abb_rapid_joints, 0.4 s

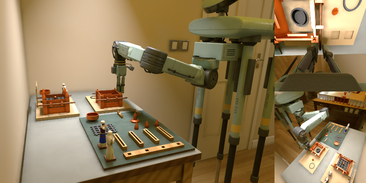R joints -17 105 81 109 73 93 89, 577 -296 78, 0 -1 -100, -5 -100 1, 13. Torso joints 591. Base. Camera 1008 834 383, -42 -87 -25, -90 43 3
MoveAbsJ [-16.8,105.4,80.8,108.8,72.6,93.0,88.8], vmax, fine, tool0;
g_MoveTo 13.2;
Set_torso [591.4];
Set_base [0.0,0.0,0.0];

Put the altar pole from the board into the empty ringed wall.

MoveAbsJ [-16.8,105.5,80.6,109.2,72.4,93.0,88.4], vmax, fine, tool0;
g_MoveTo 15.0;
